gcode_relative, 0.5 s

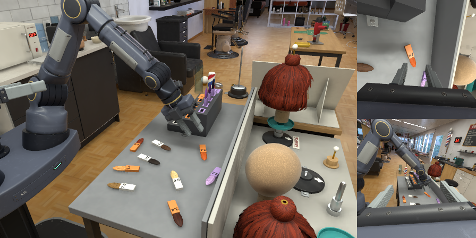R 342 -88 358, 30 95 -7, 93 -27 24, 110. L 599 279 97, 51 12 -85, 86 -5 51, 42. Base. Camera 836 -460 559, -32 82 -48, 93 36 -2

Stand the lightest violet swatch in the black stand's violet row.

T2 G91 G1 X33.5 Y-50.0 Z-16.4 A14.4 B7.7 C-11.5 S41.6
